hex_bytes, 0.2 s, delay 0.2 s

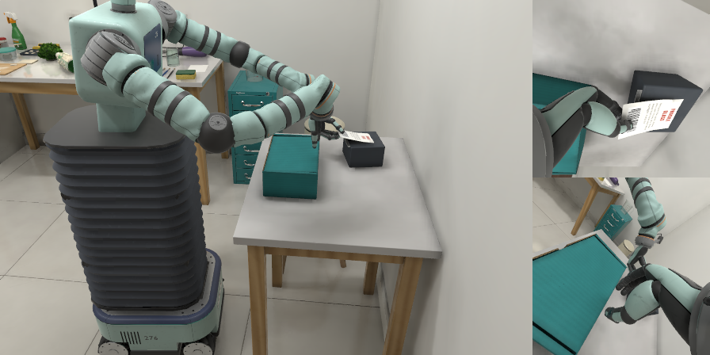R 131 531 1098, 0 100 0, 13 0 99, 34, tips 12 16 104, 17 62 105, 3 62 105. L 233 585 1259, 78 21 -59, 27 -96 0, 0, tips 13 -32 104, 17 -41 105, 4 -41 106. Base. Camera 1420, -1 51 86, 100 1 0

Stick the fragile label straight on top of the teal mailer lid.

80080080080080080097180080080080080080080080080064183A74483B75A830FFF800800800800800800800800800800800800
